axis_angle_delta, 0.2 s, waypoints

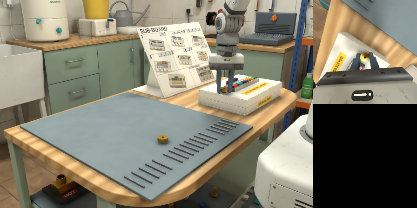R 458 -227 75, -1 0 -100, 80 60 -1, 26. Base. Camera -10 674 373, 62 -71 -34, -76 -65 -1

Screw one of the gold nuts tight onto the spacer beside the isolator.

position: 0.1 0.1 0.0; rotation: 0.00 0.00 -1.00 26.0; gripper: 0.0
base: 0.0 0.0 0.0
